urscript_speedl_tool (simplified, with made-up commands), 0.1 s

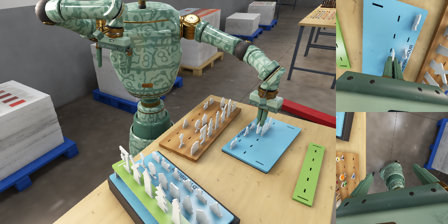R -223 315 878, -16 99 -3, -96 -15 25, 110. L 356 527 777, -1 100 1, -72 -1 69, 3. Base. Camera 627, -2 52 86, 100 3 0

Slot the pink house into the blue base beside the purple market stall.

right: speedl(in_tool([0.000, 0.000, 0.000, 0.00, 0.00, 0.00]), a=5)
right: rq_move(0)
left: speedl(in_tool([0.002, -0.003, 0.070, -0.02, -0.02, 0.06]), a=5)
left: rq_move(255)
set_base([0.000, 0.000, 0.00])
